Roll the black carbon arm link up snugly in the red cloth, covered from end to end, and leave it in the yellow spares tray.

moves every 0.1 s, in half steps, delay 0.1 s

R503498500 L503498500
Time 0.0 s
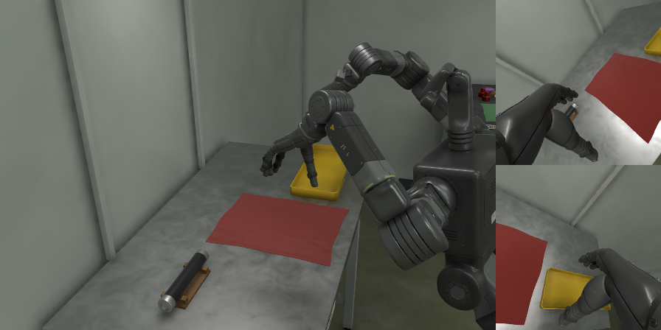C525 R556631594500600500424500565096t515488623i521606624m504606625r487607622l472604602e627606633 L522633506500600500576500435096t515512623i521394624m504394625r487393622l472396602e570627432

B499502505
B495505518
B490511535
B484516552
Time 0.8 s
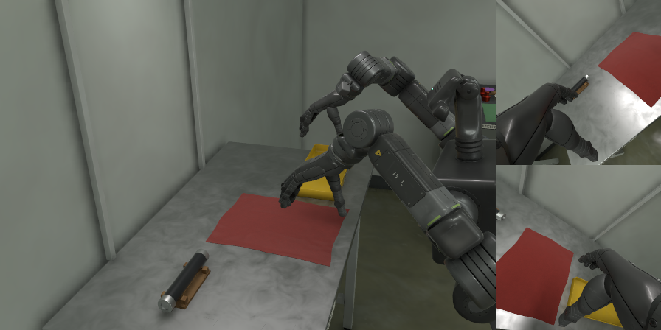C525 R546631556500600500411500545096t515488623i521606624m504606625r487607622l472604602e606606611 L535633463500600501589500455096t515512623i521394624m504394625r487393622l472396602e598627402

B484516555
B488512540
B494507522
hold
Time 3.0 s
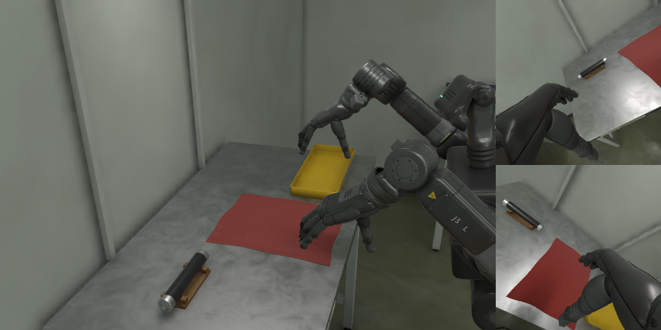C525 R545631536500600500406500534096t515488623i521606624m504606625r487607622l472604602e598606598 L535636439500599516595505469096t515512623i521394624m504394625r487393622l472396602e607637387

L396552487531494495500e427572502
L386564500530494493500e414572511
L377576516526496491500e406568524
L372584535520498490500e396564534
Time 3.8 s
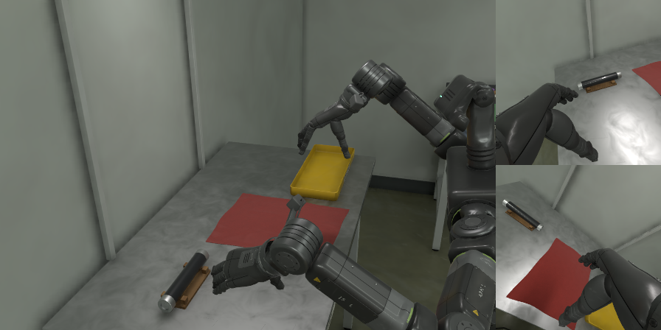C525 R545632536500600500406500534096t515488623i521606624m504606625r487607622l472604602e598606599 L490664449511590543596501473096t515512623i521394624m504394625r487393622l472396602e570659401

L401568615486506498500e404500588
L411556615480506503500e413488594
L422540610475506506500e422478597
L433526601470506510500e434468596
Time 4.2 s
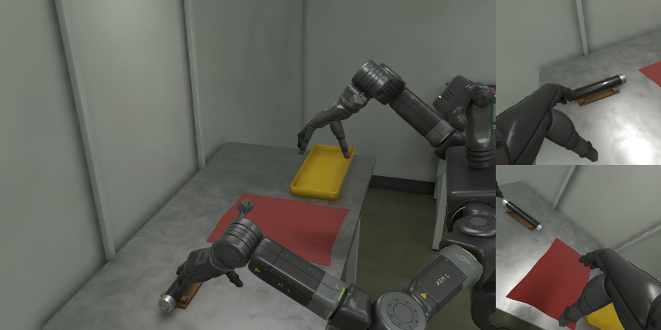C525 R545631536500600500406500534096t515488623i521606624m504606625r487607622l472604602e598605599 L471677470514593533595496470096t515512623i521394624m504394625r487393622l472396602e552657419

L442514590469504513500e446464589
L451500578471504514500e457460584
L460490564472504516500e467462574
L467484549476502515500e476466562
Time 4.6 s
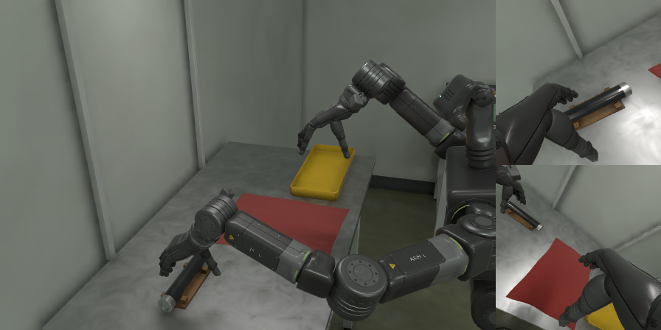C525 R545632536500600500406500534096t515488623i521606624m504606625r487607622l472604602e598605598 L459680486509599514594496467096t515512623i521394624m504394625r487393622l472396602e544650435

L476482538479502513500e483472552
L482484526485500511500e488480538
L490486517490502507500e493486528
L498494507495500504500
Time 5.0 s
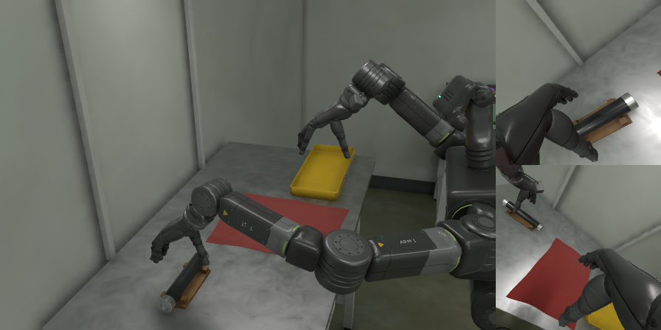C525 R545631536500600500406500534096t515488623i521606624m504606625r487607622l472604602e598606598 L454677492501600502594500466096t515512623i521394624m504394625r487393622l472396602e541645442

hold
hold
hold
hold
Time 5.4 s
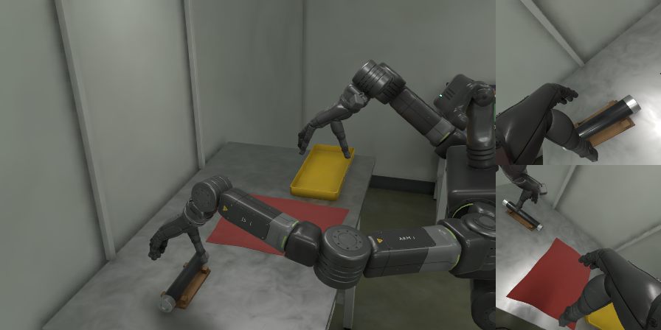C525 R545632536500600500406500534096t515488623i521606624m504606625r487607622l472604602e598605598 L453677492500600500594500466096t515512623i521394624m504394625r487393622l472396602e541645443

hold
hold
L504494502
L507492502
hold
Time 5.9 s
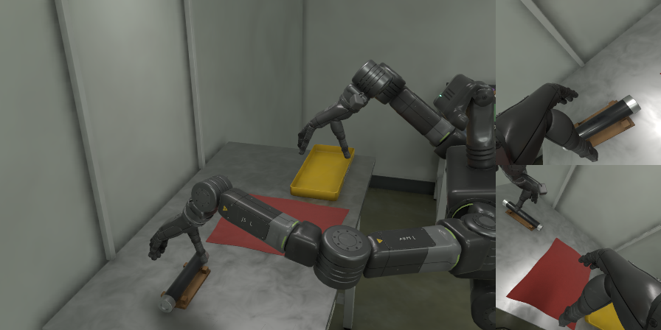C525 R545632536500600500406500534096t515488623i521606624m504606625r487607622l472604602e598605598 L453677492500600500594500466096t515512623i521394624m504394625r487393622l472396602e541645443

hold
hold
R507508517t500502501i500498501m500497500r500497500l500498501e511498515 L501506502t500498501i500502501m500503500r500503500l500502501
R513520535t500508501i500492501m500492500r500492500l500494503e523496535 L501518502t500492501i500508501m500508500r500509500l500506503
R525538564t500511501i500489501m500488500r500488500l500492504e530508565 L504534502t500489501i500511501m500512500r500512500l500508504
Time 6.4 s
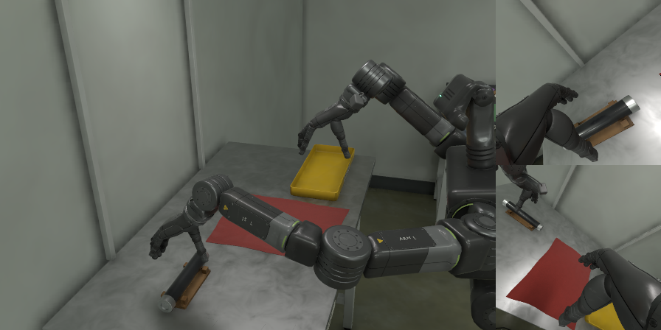C525 R545633538500600500406500534096t515490624i521604625m504604625r488604622l472603603e600605601 L454677492500600500594500466096t515510624i521396625m504396625r488395622l472397603e541646442

R532550584t500512500i500488500m500488500r500488500 L504544502t500488500i500512500m500512500r500512500
R537562597t500512500i500489500m500488500r500488500l501495502 L503552500t500488500i500511500m500512500r500512500l501505502
R535564601500502500500t500512500i500489500m500488500r500488500l501492503 L501556502t500498500i500501500m500501500r500506500l501506503
R535564601t500504500i500499500m500499500r500494500l500491502 L501550502t500490500i500505500m500504500r500506500l500509503
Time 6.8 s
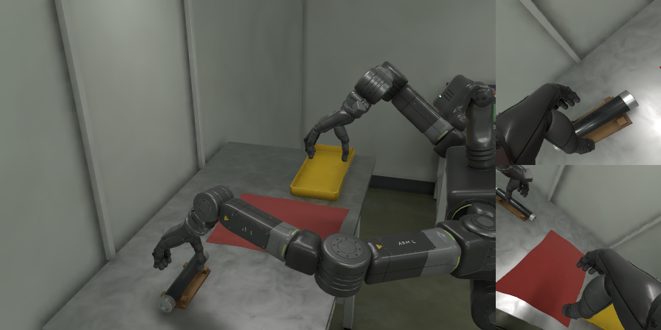C525 R551643553500600500406500534068t515505624i521588626m504588625r488588622l472594607e607611619 L454687492500600500594500466069t515495624i521412626m504411625r488412622l472406607e541651441

R536564600t500513500i500495500m500498500r500495500l500491502 L503544500500500503500t500496500i500502500r500502500
R536562600t500504500m500495500r500497500l500494500 L503528500t500495500i500504500m500505500r500503500
R536562600m500495500l500497500 L503514500t500498500m500501500
R536562600t500501500m500499500e577560575 Lt500486499i500507500m500503500
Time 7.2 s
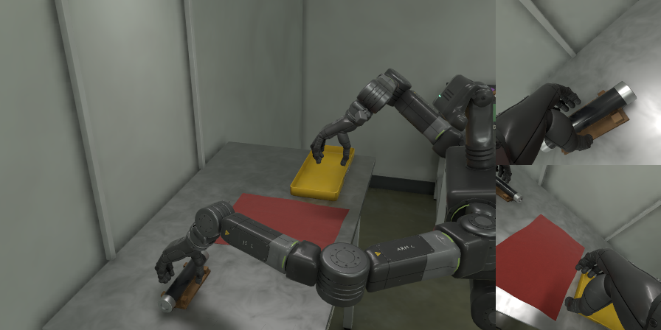C525 R556654570500600500406500535053t515515624i521582626m504584625r488582622l473584609e615620632 L454694492499600500594500466062t515490624i521414626m504414625r488415622l472413610e541654440

R536564600t501512498i500494499m500498499e585562569 Lt499500500i500501500
R536564600t500499500i500499500m500498500e589572564 Lt500504500i500501500
R535564601500502500500 L503498500i500499500
R535562598
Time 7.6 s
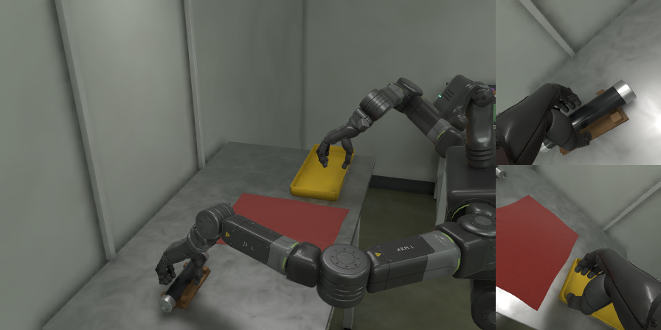C525 R564668591500600500406500535047t515518624i521579625m504580625r488581622l472583609e635636648 L454695492499600500594501466056t515488624i521417626m504416625r488416622l472413610e541654440

R534560594
R527548574
R519534553
R510516527
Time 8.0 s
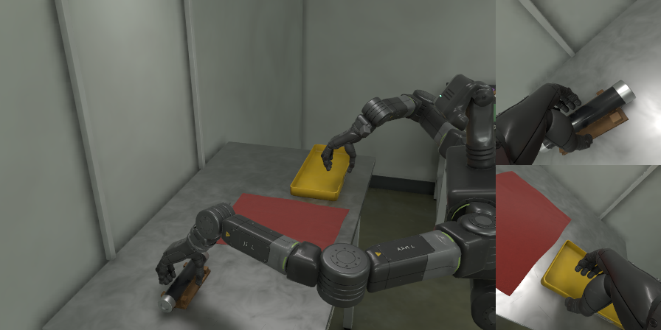C525 R569679608500600500406500535052t515513624i521580626m504580625r488581622l472583609e651645652 L454695493499600500594501466058t515490624i521417626m504416625r488416622l472413610e541654440

hold
hold
Lt500497500i500502500m500503500r500503500l500501500
Lt500491500i500508500m500508500r500508500l500507500
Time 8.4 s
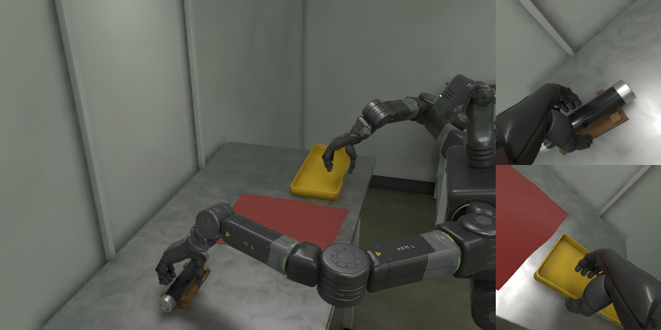C525 R570680610500600500406500535052t515513624i521580626m504580625r488581622l472583609e653646653 L454695493499600500594501466058t515490624i521417626m504417625r488416622l472414610e541654440

Lt500488500i500512500m500512500r500512500l500510500
Lt500489500i500512500m500512500r500512500l500510499
Lt500490500i500511500m500511500r500511500l500509499
Lt500501500i500501500m500501500r500506500l500508500
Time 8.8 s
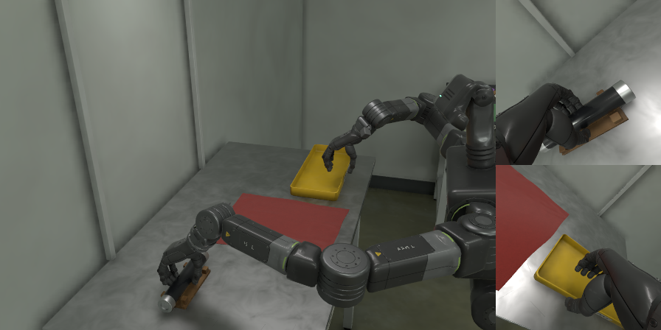C525 R570680610500600500406500535052t515513624i521580626m504580625r488581622l472583609e653646653 L454695493499600500594501466036t515479624i521428626m504428626r488428622l472424609e541654440

Lt501490498i500505499m500501499r500501499
Lt501477494i500509497m500503498r500503499
L502496499t502470491i499514496m500506498
L502484499t502473492m500506498r500503499
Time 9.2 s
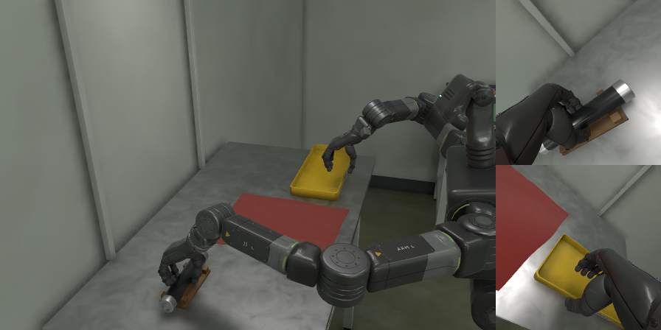C525 R570680610500600500406500535052t515513624i521580626m504580625r488581622l472583609e653646653 L454695493499600500594501466033t516478624i521430626m504430625r487431622l472432609e541654440

L503468500t501471491i499517495m500509497r501504499l500503500
L508446504t501472491e500472503
L515434511
L537442530500502500500r500503499
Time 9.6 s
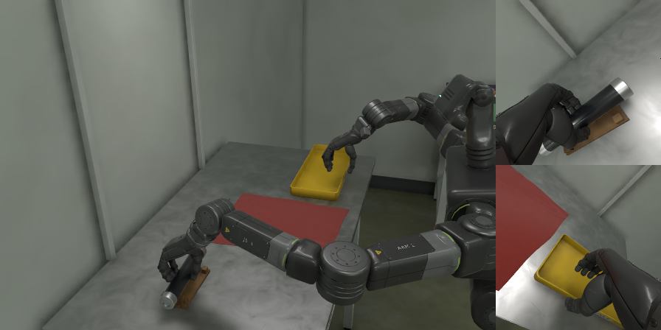C525 R570680610500600500406500535052t515513624i521580626m504580625r488581622l472583609e652646653 L454689493499600500594501466032t516478624i520430625m504430625r488431622l472434609e542650440

L558462552
L578482569
L587492578
L592498581500502500500e500490503
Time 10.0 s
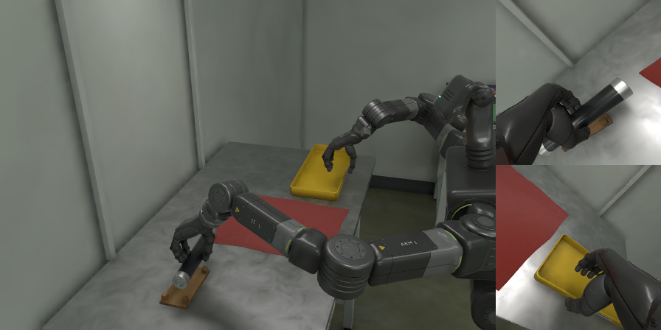C525 R570680610500600500406500535052t515513624i521580626m504580625r488581622l472583609e652646653 L465683503499600500594501465032t516477624i520430625m504430625r487431621l472435609e542648438

L593498583e497488512
L593498583t499472491e496486518
L594498585500502497500
L593500583
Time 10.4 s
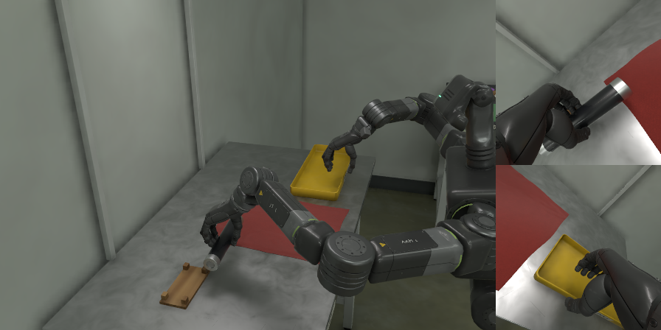C525 R570680610500600500406500535052t515513624i521580626m504580625r488581622l472583609e652646653 L483683519499600500593501464032t516477624i520430625m504430625r487431621l472435609e542646441

L593498583502504499500l501502500
L593498583
L593498583500502500500e488488558
L593498583e490482567
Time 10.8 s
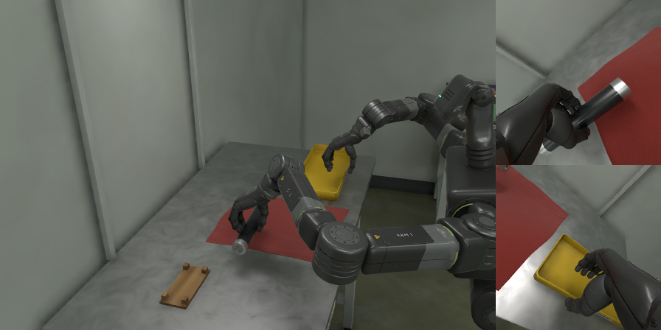C525 R570680610500600500406500535052t515513624i521580626m504580625r488581622l472583609e652646653 L500683535499600500593501463032t516478624i520430625m504430625r487431621l472435610e539645450

L592498581500502500500t499472491l500500499e492482570
L594498580e494486576
L588500576499504498500e497486577
L569498561
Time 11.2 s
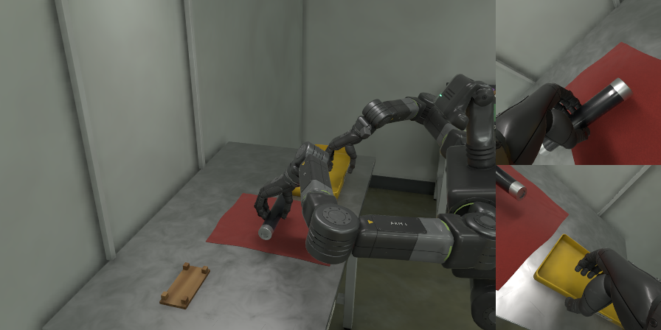C525 R570680610500600500406500535052t515513624i521580626m504580625r488581622l472583609e652646653 L518683551499600500592501462032t515477624i520430625m504430625r487431621l472434609e538641464

L549496543
L527496520
L512496506
hold
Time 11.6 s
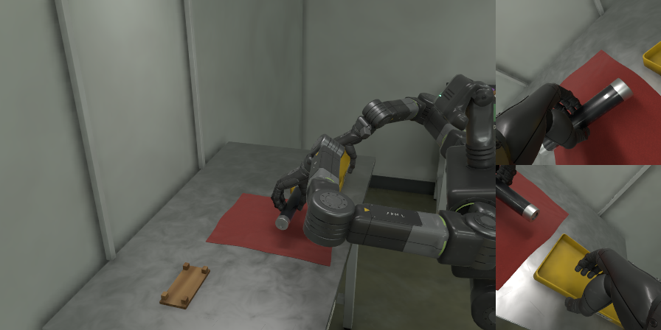C525 R570680610500600500406500535052t515513624i521580626m504580625r488581622l472583609e652646653 L526683559500600499592500461032t515477624i520430625m504430625r487431621l472434609e539640470

hold
hold
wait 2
R502496496 L499498496
hold
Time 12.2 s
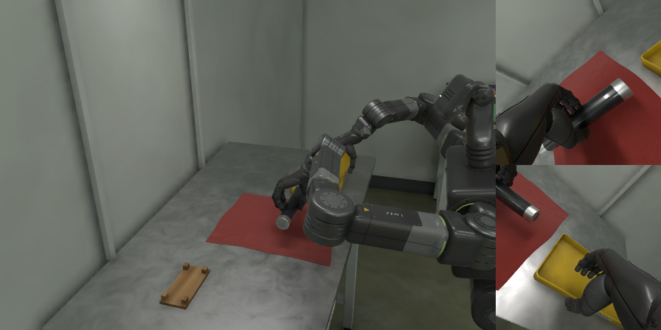C525 R570680610500600500406500535052t515513624i521580626m504580625r488581622l472583609e652646653 L526683559500600499592500461032t515477624i520430625m504430625r487431621l472434609e539640470

L499498496
L500498497501500502500t498472491i501517495l499501500
hold
hold
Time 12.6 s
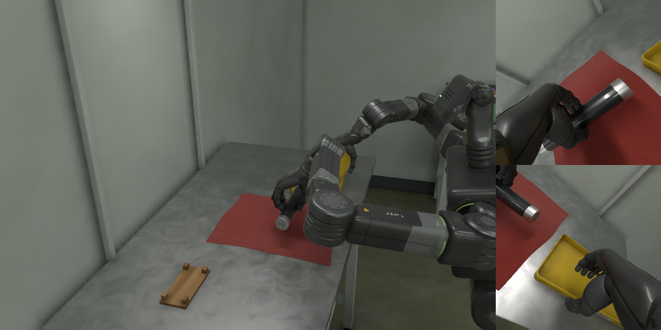C525 R570680610500600500406500535052t515513624i521580626m504580625r488581622l472583609e652646653 L526684559499600500592500461032t515478624i521431625m504430625r487431621l471434609e538641470

L502508496
L502520496
L500540497500502500500
L500550500
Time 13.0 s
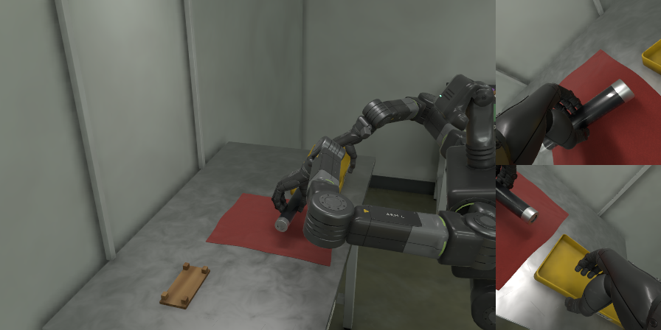C525 R570680610500600500406500535052t515513624i521580626m504580625r488581622l472583609e652646653 L526686558499600500592500461032t514478624i522431625m504430625r487430621l471434609e538642470

L502552499
L502540499
L500526497
L500516497t500478494i499512497m501506498r500502500
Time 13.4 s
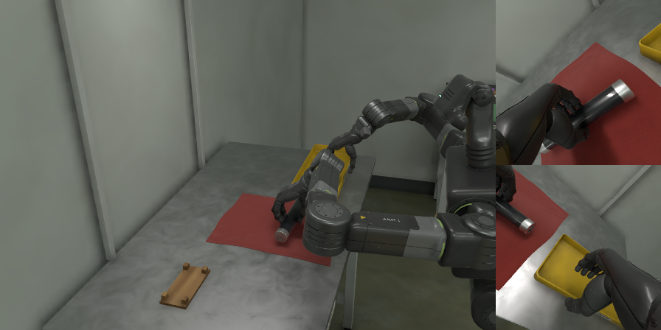C525 R570680610500600500406500535052t515513624i521580626m504580625r488581622l472583609e652646653 L526696559499600500592500460032t514478624i522431625m504430625r487430621l471434609e537648470

Lt500492499i500504500m500502500r500501500l500501500
Lt500501500i500499500m500499500r500499500l500499500
Lm500499500l500498500
Lt499501500i500498500m500498500r500498500l500497500
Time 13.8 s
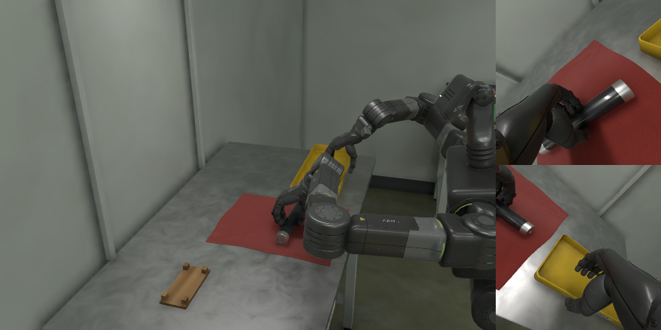C525 R570680610500600500406500535052t515513624i521580626m504580625r488581622l472583609e652646653 L526697559499600500592501460035t515480624i521430626m504430625r487430622l472434609e537648470

Lt499502500i500498500m500497500r500497500l500497500
R502496496 Lt500505500i500495500m500494500r500494500l500493500
Lt500508500i500492500m500492500r500491500l501488500
Lt501505500
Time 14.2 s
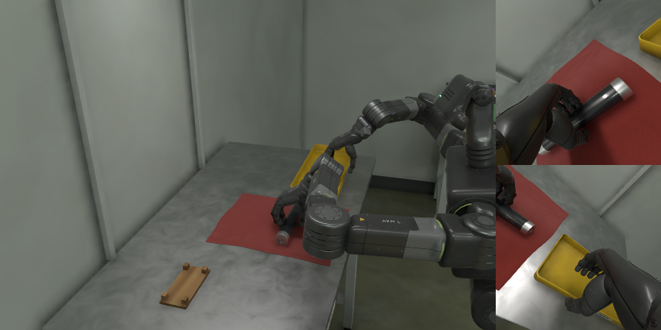C525 R570680610500600500406500535052t515513624i521580626m504580625r488581622l472583609e652646653 L526697559499600500592500460040t514482624i522427626m504426625r487426622l472429609e537648470

Ll500493500
Ll500496500
Ll500498500
hold
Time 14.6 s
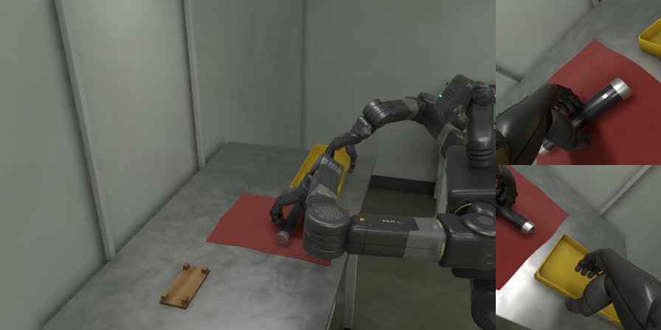C525 R570680610500600500406500535052t515513624i521580626m504580625r488581622l472583609e652646653 L526697559499600500592500460052t515487624i522420626m504420625r487419622l473417609e537648470

hold
R498500487 L499488488
R494504475 L495474476500498500500e501482482
R488508454 L490454455500496500500e503472460
R484512437 L489442441502494499500e505470449
R480514425e424480484 L497446425502494499500e507476432
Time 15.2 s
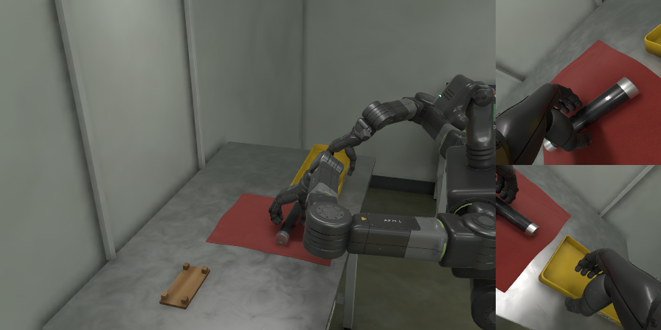C525 R568681605500600500407500536052t515513624i521580626m504580625r488581622l472583609e645645652 L525692554499600499592500462052t515487624i522420626m504420625r487419622l473417609e538644463

R479516421 L512460415500496500500
R478514419 L529478404
R479518421 L543494399
R479522428 L549512404
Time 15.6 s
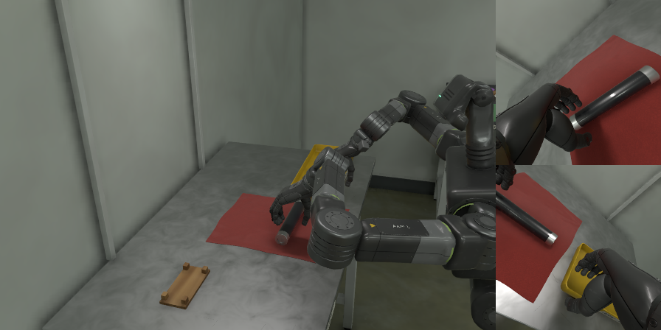C525 R565684592500600500407500535052t515513624i521580626m504580625r488581622l472583609e633642649 L526685540499600500593501464052t515487624i522420626m504420625r487419622l473417609e539642452

R482530439 L547524416
R488538454 L544540438e517518443
R494544468499500498500 L540550456499498498500e512520462
R497544482 L527548475
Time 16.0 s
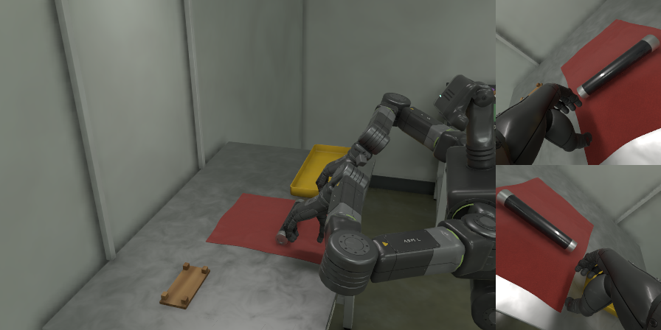C525 R561691579500600500407500536052t515513624i521580626m504580625r488581622l472583609e617643642 L536691522499600500593501464052t515487624i522420626m504420625r487419622l473417609e544646435

R498538491 L516540488499500498500
R500528497 L506528495
R503518498 L504520499
hold
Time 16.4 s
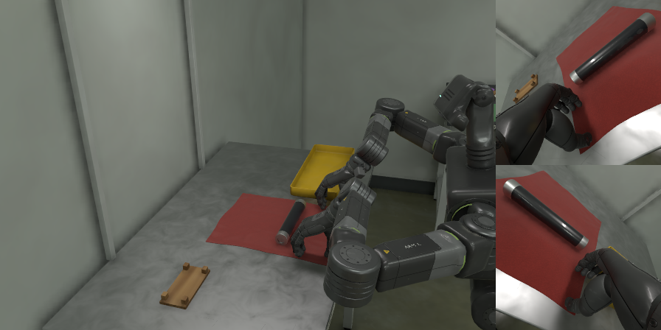C525 R560698578501600500407501536052t515513624i521580626m504580625r488581622l472583609e615646642 L538698520500600500593500464052t515487624i522420626m504420625r487419622l473417609e544649434

hold
Li499499500
hold
Lt500499500
L502504499
hold
R502502499 L502506499t501499500m501499500
Rt500505500i500495500m500495500r500495500l500495500 Lt501495500i500505500m500505500r500505500l500505500
hold
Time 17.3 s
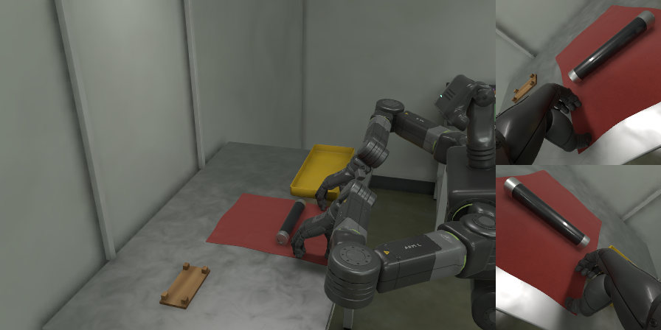C525 R560698577500600500407500535052t515513624i521580626m504580625r488581622l472583609e615647641 L538699520500600500593500464052t515487624i521420626m504420625r487419622l473417609e544650434

R503504500i500495500m500495500r500495500l500495500 Li500505500r500505500l500505500
Rt500504500i500495500m500495500r500495500l500495500 Lt500495500i500506500m500505500r500505500l500505500
Rt500504500i500494500r500495500l500495500 Lm500505500r500505500l500505500
Rt500504500i500494500m500495500r500495500l500495500 Lt500495500i500506500m500505500r500505500l500505500
